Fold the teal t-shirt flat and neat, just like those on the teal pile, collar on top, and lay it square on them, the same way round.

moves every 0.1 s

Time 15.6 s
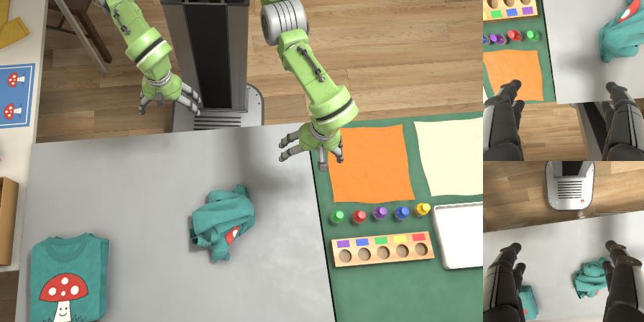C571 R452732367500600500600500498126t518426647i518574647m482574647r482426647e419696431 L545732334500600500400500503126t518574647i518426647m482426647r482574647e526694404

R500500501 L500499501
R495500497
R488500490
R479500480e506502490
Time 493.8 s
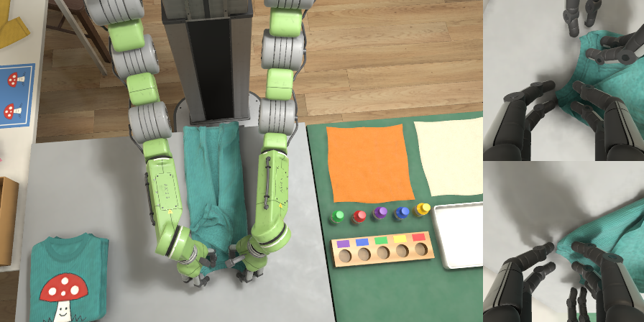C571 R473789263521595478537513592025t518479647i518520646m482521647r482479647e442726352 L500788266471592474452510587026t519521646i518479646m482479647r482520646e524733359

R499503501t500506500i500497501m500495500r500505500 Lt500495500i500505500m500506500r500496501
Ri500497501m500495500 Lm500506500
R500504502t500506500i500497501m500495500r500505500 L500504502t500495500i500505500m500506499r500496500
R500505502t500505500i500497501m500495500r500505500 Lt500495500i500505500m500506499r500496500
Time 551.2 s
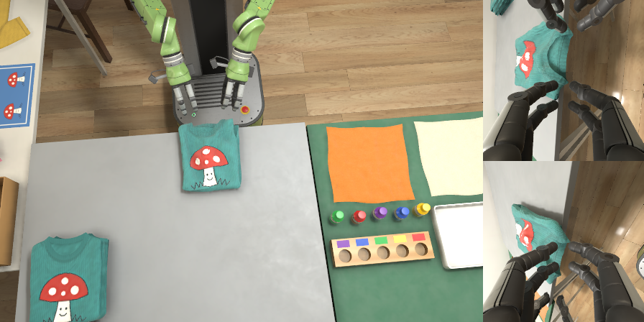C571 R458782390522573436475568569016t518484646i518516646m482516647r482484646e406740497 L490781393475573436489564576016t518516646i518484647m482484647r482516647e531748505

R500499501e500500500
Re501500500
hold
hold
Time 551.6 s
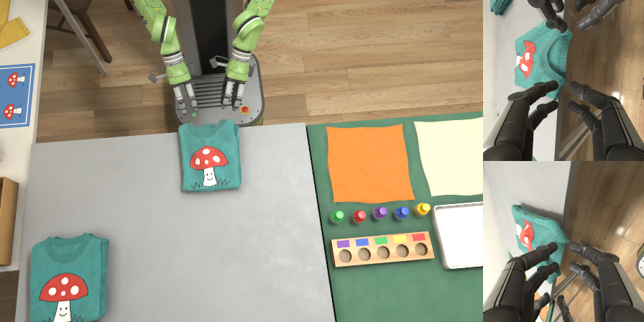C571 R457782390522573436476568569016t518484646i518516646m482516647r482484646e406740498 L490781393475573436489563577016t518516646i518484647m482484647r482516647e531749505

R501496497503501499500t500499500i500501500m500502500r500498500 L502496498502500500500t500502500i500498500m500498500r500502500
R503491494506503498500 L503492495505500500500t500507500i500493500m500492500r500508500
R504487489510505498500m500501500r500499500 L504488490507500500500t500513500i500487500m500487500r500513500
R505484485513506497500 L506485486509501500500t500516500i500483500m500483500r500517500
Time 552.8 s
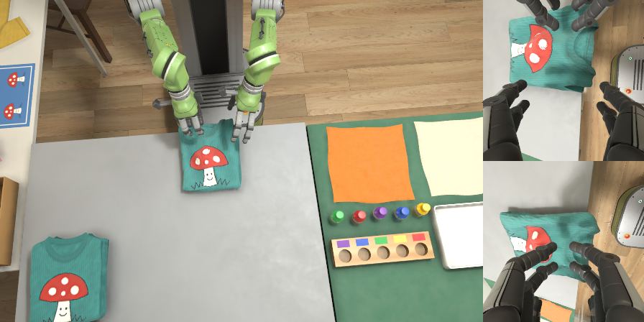C571 R465773369517595472490529595017t518483646i518517646m482517647r482483646e428738454 L498772372473591469490530595113t518564647i518435647m482435647r482565647e520747462

R507498470512500503500 L508498470512500501500m500498500r500502500
R508500471512500503500 L507499471512500501500i500499500
R508504471511501503500 L506502470511500501500
R507508470510501503500 L506506470510500501500
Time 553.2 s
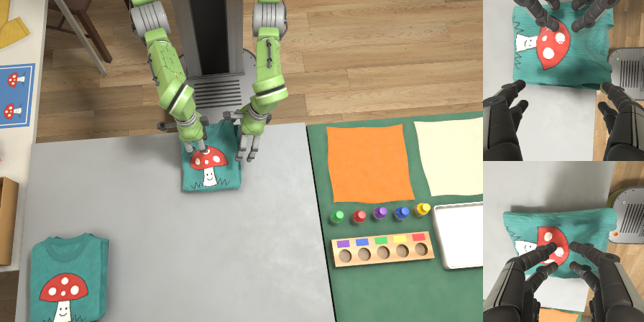C571 R468774356512599490490511599017t518483646i518517646m482517647r482483646e435730433 L501773359472595486490512599119t518568647i518433646m482432647r482567647e520739441

R505512476509500503500 L505507474509500501500
R503515483507500502500 L503506481508499500500
R501520493504500501500 L501504489505499500500
R500523499 L500502495501500500500
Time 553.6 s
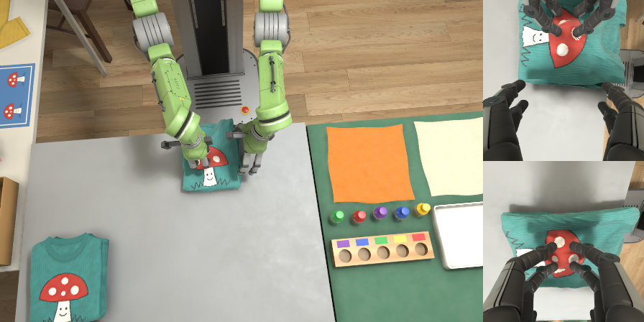C571 R469782348509600502490499599017t518483646i518517646m482517647r482483646e439725420 L502776350471596498490499599119t518568647i518433646m482433647r482567647e521732428

R500522503
R500517502 L500499501
R500509501
L500500500
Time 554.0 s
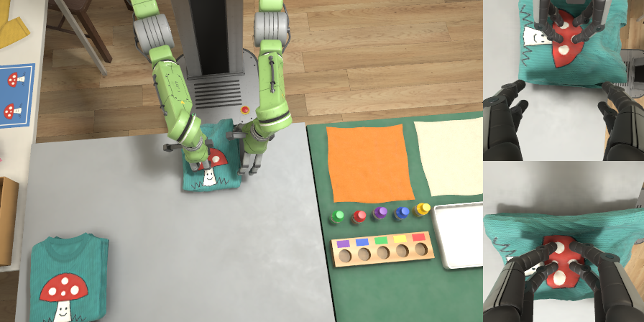C571 R469788348509600501490500599017t518483646i518517646m482517647r482483646e439728421 L502776350471596497490500599119t518568647i518433646m482433647r482567647e521732428

R499501501
hold
Rt500499501m500501500r500499501
hold
Ri500501501
R499502501500500501500
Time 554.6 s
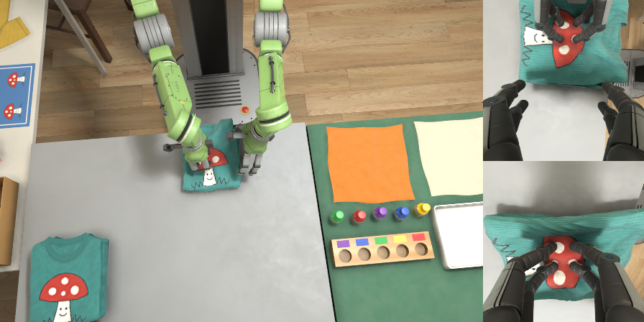C571 R469788348509600501490500599017t518483647i518517646m482517646r482483647e439728421 L502776350471596497490500599119t518568647i518433646m482433647r482567647e521732428

R499503501t500499500
R499503502500500502500
R498504502i500501500
R498504502r500498500
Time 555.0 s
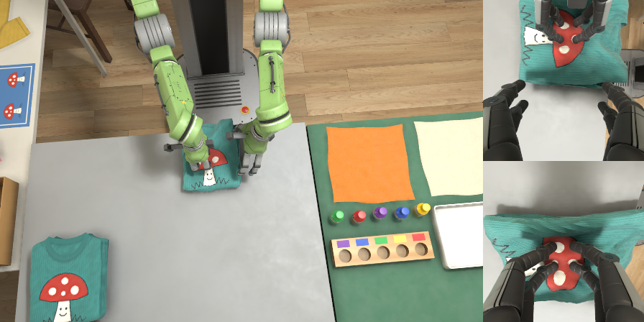C571 R469789348507600501489500599018t518483647i518517647m482517646r482483647e439728421 L502776350471596497490500599119t518568647i518433646m482433647r482567647e521732428

R498504502500501501500
hold
Rr500498501
Rt500499500
Rm500502501
R498499502
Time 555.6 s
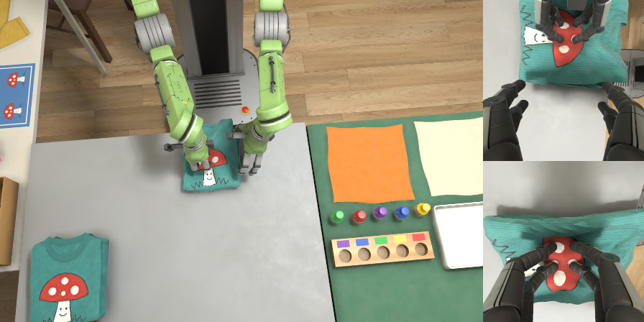C571 R469789348507600500490501600018t518483646i518517647m482517646r482483646e439729421 L502776350471596497490500599119t518568647i518433646m482433647r482567647e521732428

R497492502501500500500
R497486502501500499500t501499501r500498501
R497481501
R498483501500499499500t500501500m500499500r500501500
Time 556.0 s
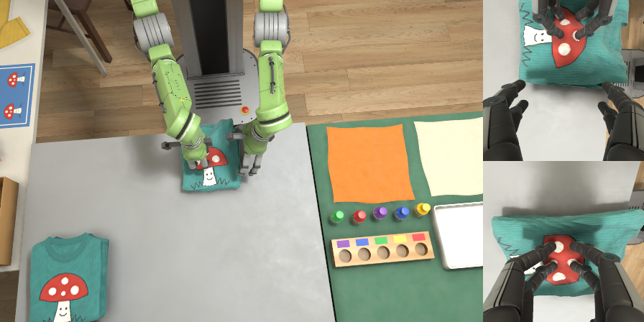C571 R468784348508600501490500600020t519482647i518518647m482518647r482482647e439727421 L502776350471596497490500599119t518568647i518433646m482433647r482567647e521732428

R499491502i500499500
R500497502
hold
hold
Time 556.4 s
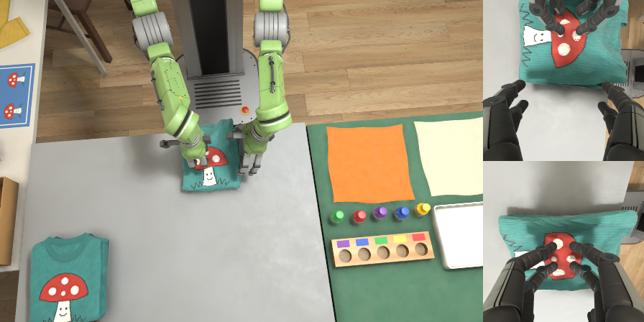C571 R468781349508600501489500599018t518483647i518517647m482517647r482483647e439726421 L502776350471596497490500599119t518568647i518433646m482433647r482567647e521732428

R499499500t500495500i500505500m500505500r500496500 L499499501t500504500i500495500m500495500r500505500
R499497500t500490500i500511500m500510500r500490500 L498498501t500506500i500493500m500493500r500507500
R498496500t500485500i500515500m500515500r500485500 L497498501m500495500r500505500
R498495500500500499500t500483500i500517500m500517500r500482500 L497498500
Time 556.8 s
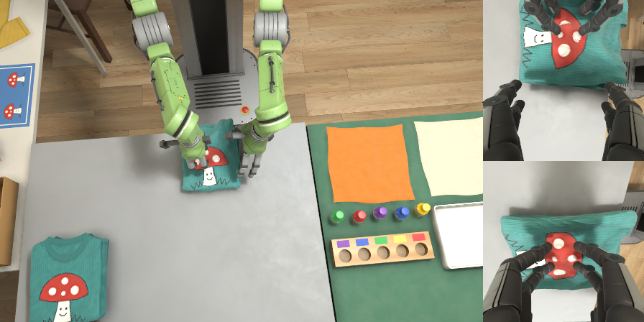C571 R468781348508600501489500599032t518476647i518524647m482523647r482477647e439726421 L502776350471596497490500599126t519573647i518427646m482426646r482574646e521732428

R498495500t500483500i500518500m500518500r500482500 L496498500
R498495500500501499500t500483500i500519500m500519500r500481500 L496499500
R497495500t500483500i500519500m500519500r500481500 L496499500
R497495500500500499500t500483499i500519499m500519499r500481499 L497499500
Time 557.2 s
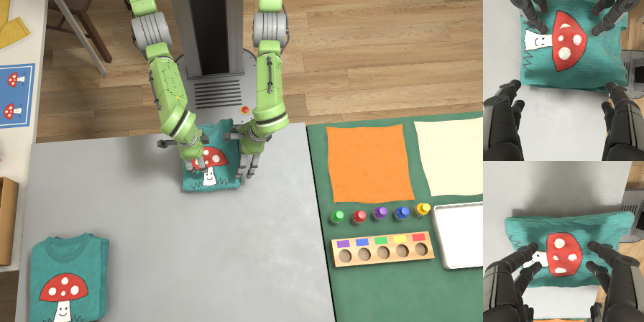C571 R467779348510600501490500600075t518454647i518545647m482545647r482454647e438725421 L500776349471596497490500599126t519574647i518426646m482426647r482574647e520731427

R497496500t500484500i500518499m500518499r500482499 L497498500
R498496500t500485500i500516499m500516499r500484499 L496499500
R498496500i500510500 L496499500
R498496500500500499500t500495500 L496499500
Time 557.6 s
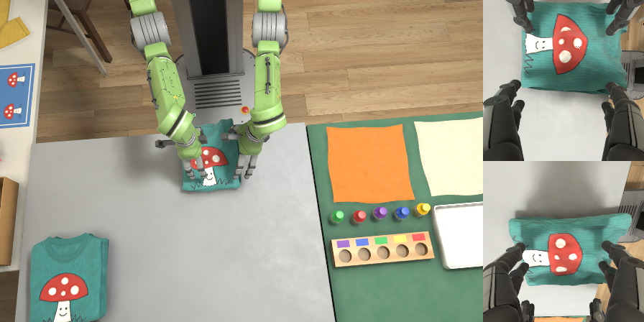C571 R466777347510599501490500599121t518431647i518569646m482569646r482431647e437725420 L499776349471596497490500599126t519574647i518426646m482426647r482574647e520731427

R498497500r500499500 L496498500
R498498500 L496499500
R498498500500500499500 L497499500
R497498500 L497499500
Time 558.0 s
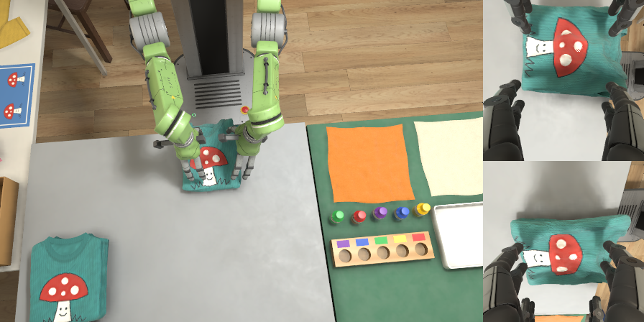C571 R465777347512599502490500599124t518430647i518570647m482570646r482430646e437724420 L497775348471596497490500599126t519574647i518426646m482426647r482574647e519731426

R497499500 L496499500
R497500500 L496500500
R497500500 L496500500
R497499500500500499500 L496499499
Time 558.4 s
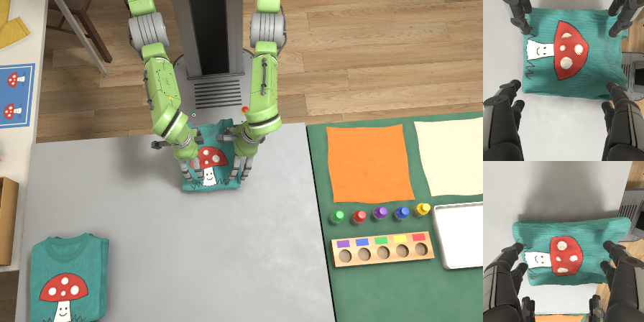C571 R464777346512599502490500599124t518430647i518570647m482570646r482430646e436724420 L495776348471596497490500599126t519574647i518426646m482426647r482574647e518730426

R497499500 L495499499
R497500500 L495500499
R498500500 L495500500
R498500500500500499500 L495500500
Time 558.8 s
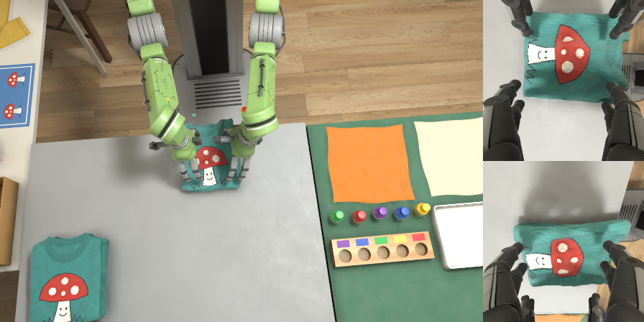C571 R463777346513599502490499599124t518430647i518570647m482570646r482430646e436724419 L493776347471596497490500599126t519574647i518426646m482426647r482574647e517730425

R497500500 L496500500
R497500500 L496500499
R497500500 L496500499
R497500500 L496501500
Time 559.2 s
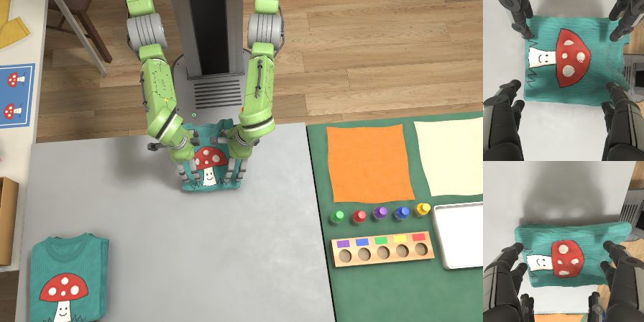C571 R462777346514599502490500599124t518430647i518570647m482570646r482430646e435724419 L492776346471596497490500599126t519574647i518426646m482426647r482574647e517729424

R497500500500500499500 L496501500
R498500500 L497500500
R499500500 L498500500
R499500501 L498501500
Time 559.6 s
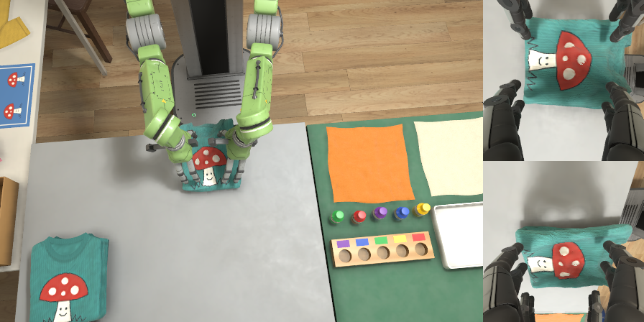C571 R461777345515599502490500599124t518430647i518570647m482570646r482430646e434725419 L490777346471596497490500599126t519574647i518426646m482426647r482574647e516729424

R499501501
R499501501500500499500 L499501501
R500501501
R500501501 L500502501
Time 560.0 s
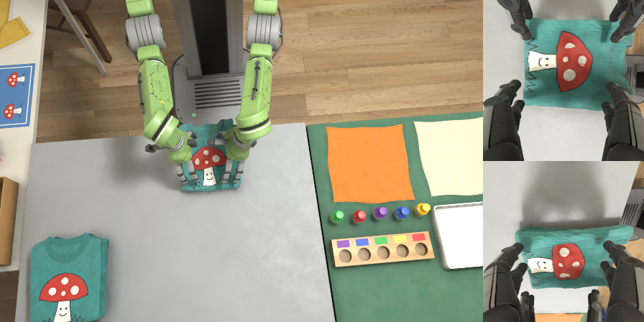C571 R461778345516599502490499599124t518430647i518570647m482570646r482430646e434725419 L490778346471596497490500599126t519574647i518426646m482426647r482574647e516730424

R500502501 L500503501
R500503501 L500503502
R500503501 L500503501
R500503501 L500504501
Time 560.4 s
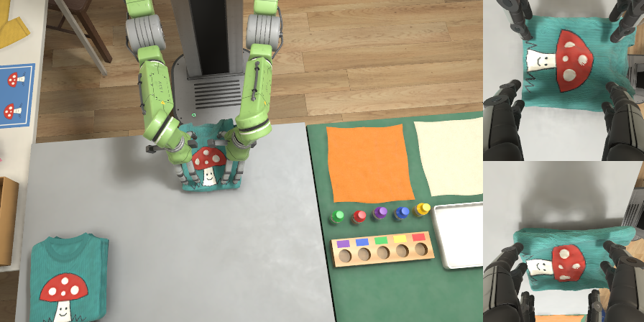C571 R461780345516599502490499599124t518430647i518570647m482570646r482430646e434726419 L490779346471596497490500599126t519574647i518426646m482426647r482574647e516730424

R500503501 L500503501
R500502501
R500501501
L500500501
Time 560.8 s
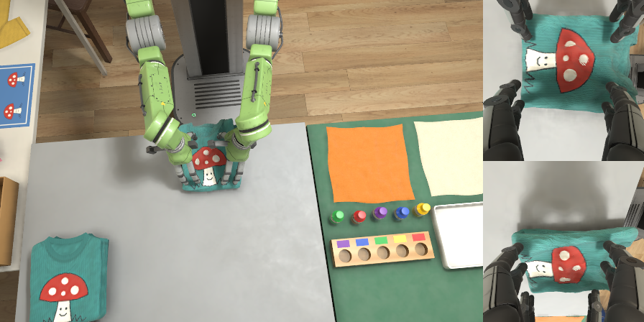C571 R461781345516599502490499599124t518430647i518570647m482570646r482430646e434726419 L490780346471596497490500599126t519574647i518426646m482426647r482574647e516730424

hold
hold
hold
R500500501 L501501502
R500502501 L501503502500500499500
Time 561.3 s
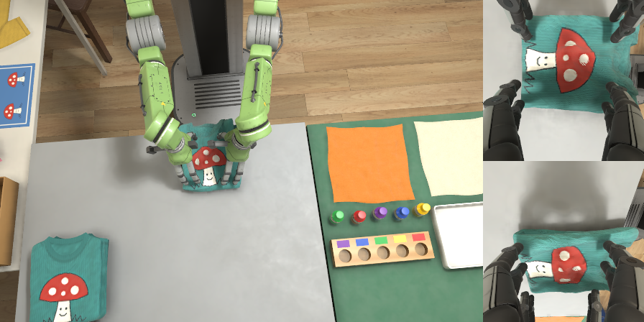C571 R461781345516599502490499599124t518430647i518570647m482570646r482430646e434726419 L490781346471596497490500599126t519574647i518426646m482426647r482574647e516730424

R500505501 L500505503
R500506502 L500506502500500498500
R500507502 L500507502
R500507501 L500506502500500498500
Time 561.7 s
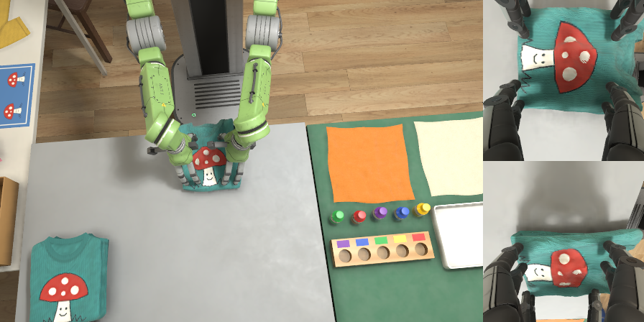C571 R461783345516599502490499599124t518430647i518570647m482570646r482430646e434727419 L490783346473596497490500599126t519574647i518426646m482426647r482574647e515731424

R500506501499501500500 L500507502
R500506501 L500507502
R500507502 L500507501
R500507501 L500507501
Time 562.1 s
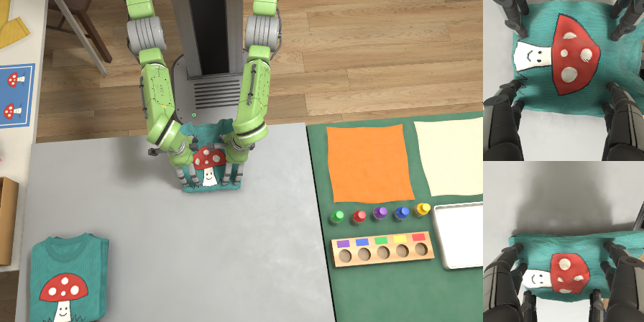C571 R461787345516599501491500600124t518430647i518570647m482570646r482430646e434729420 L490787346474597498490500599126t519574647i518426646m482426647r482574647e515732425

R500505501 L500506501
R500503501 L500505502
R500502501
hold
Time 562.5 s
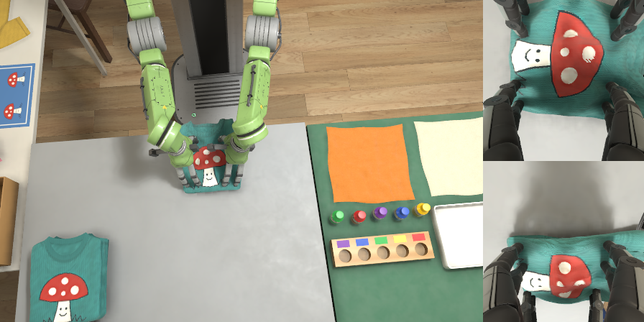C571 R461789345516599501491500600124t518430647i518570647m482570646r482430646e434729420 L490788346474597497490500599126t519574647i518426646m482425646r482574647e515732425

hold
Rt500501499
hold
Lm500502501
hold
Rt500500501
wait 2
R500501501500499500500 L501503501m500502501
